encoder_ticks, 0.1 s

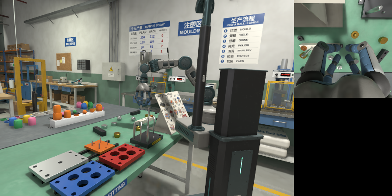R joints 22 -93 31 76 -1 72 -15, 353 369 986, 0 1 -100, 4 100 1, 27, tips 0 -23 157, 23 0 157, 0 23 157, -23 0 157. Torso joints 579. Base. Camera -813 650 1207, 96 -26 -15, -25 -97 5
2293,988,2400,2914,2031,2873,1880,27,0,-23,157,23,0,157,0,23,157,-23,0,157,579,0,0,2048

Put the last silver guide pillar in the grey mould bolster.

2326,1035,2404,2921,2037,2862,1795,28,0,-23,157,24,0,158,0,24,157,-24,0,158,579,0,0,2048
